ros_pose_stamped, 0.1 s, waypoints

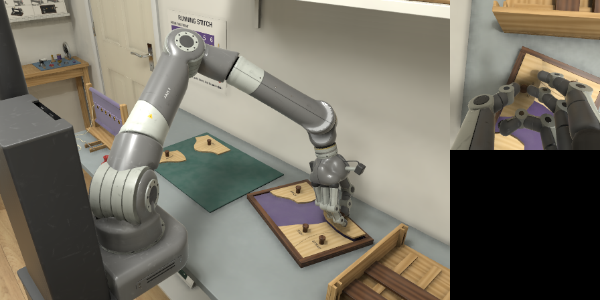R 594 -208 59, 4 -35 -94, -100 0 -4, 11, tips 0 -21 177, 30 33 178, 0 13 174, -30 -25 119. Camera -224 -632 733, 59 65 -48, 74 -67 -1
pose: {position: {x: 0.5940, y: -0.2076, z: 0.0592}, orientation: {x: 0.692, y: -0.699, z: 0.141, w: 0.111}}
gripper: {position: 0.0114}
thumb: {thumb_x: 0.0000, thumb_y: -0.0213, thumb_z: 0.1766}
index: {index_x: 0.0303, index_y: 0.0325, index_z: 0.1782}
middle: {middle_x: 0.0000, middle_y: 0.0135, middle_z: 0.1740}
ring: {ring_x: -0.0303, ring_y: -0.0254, ring_z: 0.1193}

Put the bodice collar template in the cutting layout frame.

pose: {position: {x: 0.5951, y: -0.2075, z: 0.0561}, orientation: {x: 0.693, y: -0.698, z: 0.142, w: 0.110}}
gripper: {position: 0.0000}
thumb: {thumb_x: 0.0000, thumb_y: -0.0087, thumb_z: 0.1721}
index: {index_x: 0.0303, index_y: 0.0325, index_z: 0.1784}
middle: {middle_x: 0.0000, middle_y: 0.0000, middle_z: 0.1681}
ring: {ring_x: -0.0303, ring_y: -0.0257, ring_z: 0.1185}
